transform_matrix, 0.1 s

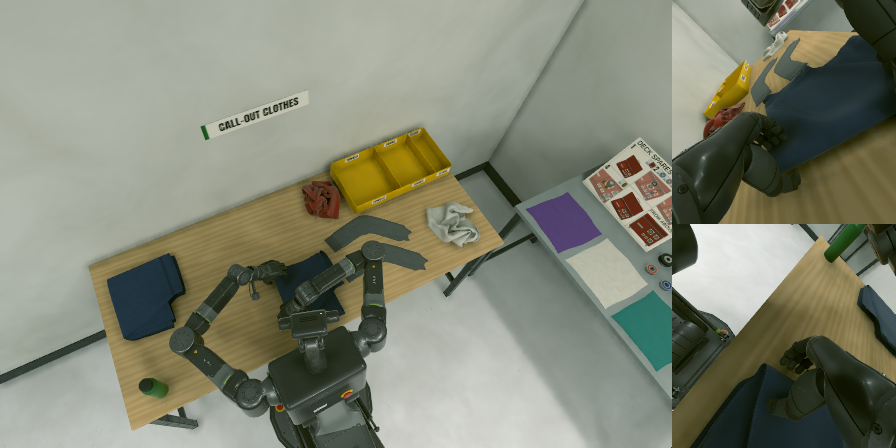R 289 -22 29, 0 -18 -98, 1 98 -18, 52, tips 15 13 124, 21 80 125, 4 80 125, -13 81 122, -26 80 111. L 482 -30 28, -1 -17 -98, 1 98 -17, 52, tips 15 -13 124, 21 -81 125, 4 -80 125, -13 -81 121, -27 -83 109. Base. Camera -162 100 1736, 40 -25 -88, -46 -89 4
right matrix: -1.000 0.007 0.000 0.289 0.007 0.983 -0.183 -0.022 -0.001 -0.183 -0.983 0.029; gripper: 0.052; thumb: 0.015 0.013 0.124; index: 0.021 0.080 0.125; middle: 0.004 0.080 0.125; ring: -0.013 0.081 0.122; little: -0.026 0.080 0.111
left matrix: -1.000 0.005 -0.007 0.482 0.006 0.985 -0.175 -0.030 0.006 -0.175 -0.985 0.028; gripper: 0.052; thumb: 0.015 -0.013 0.124; index: 0.021 -0.081 0.125; middle: 0.004 -0.080 0.125; ring: -0.013 -0.081 0.121; little: -0.027 -0.083 0.109
base: 0.000 0.000 0.000

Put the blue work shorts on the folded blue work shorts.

right matrix: -1.000 0.007 0.000 0.291 0.007 0.983 -0.182 -0.022 -0.001 -0.182 -0.983 0.019; index: 0.021 0.081 0.125; middle: 0.004 0.081 0.125; little: -0.027 0.083 0.110
left matrix: -1.000 0.005 -0.006 0.483 0.006 0.985 -0.174 -0.030 0.005 -0.174 -0.985 0.018; thumb: 0.015 -0.013 0.125; index: 0.021 -0.080 0.125; little: -0.027 -0.084 0.109
